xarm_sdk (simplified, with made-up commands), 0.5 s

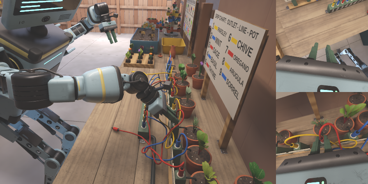R 776 -259 941, 74 0 -68, 1 -100 1, 14. L 404 339 1066, 38 -25 -89, -55 -83 -1, 27. Base. Camera 690 -810 1370, -9 86 -50, 99 11 2
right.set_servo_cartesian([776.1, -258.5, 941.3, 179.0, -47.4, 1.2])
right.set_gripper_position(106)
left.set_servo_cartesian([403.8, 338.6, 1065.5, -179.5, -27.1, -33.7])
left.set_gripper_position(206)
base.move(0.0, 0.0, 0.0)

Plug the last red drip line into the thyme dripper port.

right.set_servo_cartesian([777.7, -258.9, 916.2, 178.9, -47.5, 1.3])
right.set_gripper_position(0)
left.set_servo_cartesian([404.4, 338.5, 1065.3, -179.5, -27.1, -33.7])
